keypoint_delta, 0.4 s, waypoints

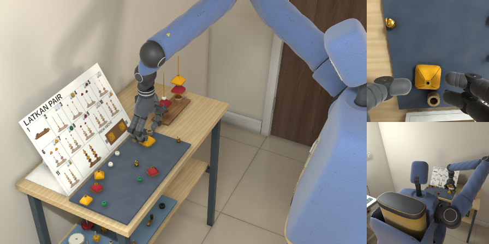R -126 1130 1430, 0 100 0, -57 0 -82, 47, tips 0 -36 158, 15 34 160, -15 34 160. Base. Camera 1945, 0 60 80, 100 -1 0

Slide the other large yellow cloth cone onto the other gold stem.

R501537500496500497502500504t500501500i500500500m500500500 B500500500
